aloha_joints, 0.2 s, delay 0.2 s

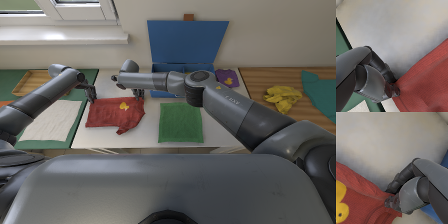R joints 75 -7 -85 48 72 -71 72, 523 194 27, -50 -1 -87, 87 1 -50, 0, tips 15 38 124, 24 53 125, 6 55 126, -13 50 121. L joints 20 68 -33 86 69 -70 15, 504 472 27, -50 0 -87, -87 -1 50, 0, tips 16 -36 125, 24 -52 125, 6 -53 125, -13 -50 121. Torso joints 671. Base. Head 0 63. Camera 113 0 626, 45 0 -89, 0 -100 0
[0.353, 1.195, -0.582, 1.504, 1.206, -1.218, 0.261, 0.00, 0.016, -0.036, 0.125, 0.024, -0.052, 0.125, 0.006, -0.053, 0.125, -0.013, -0.050, 0.121, 1.317, -0.115, -1.488, 0.840, 1.250, -1.232, 1.258, 0.00, 0.015, 0.038, 0.124, 0.024, 0.053, 0.125, 0.006, 0.055, 0.126, -0.013, 0.050, 0.121, 0.671, 0.000, 0.000, 0.000, -0.002, 1.099]

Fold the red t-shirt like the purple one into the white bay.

[0.354, 1.200, -0.578, 1.507, 1.210, -1.222, 0.260, 0.51, 0.017, -0.013, 0.124, 0.026, -0.079, 0.125, 0.006, -0.079, 0.124, -0.015, -0.074, 0.121, 1.363, -0.098, -1.549, 0.862, 1.327, -1.205, 1.276, 0.49, 0.017, 0.014, 0.123, 0.027, 0.079, 0.125, 0.006, 0.077, 0.124, -0.015, 0.078, 0.121, 0.670, 0.000, 0.000, 0.000, -0.002, 1.099]
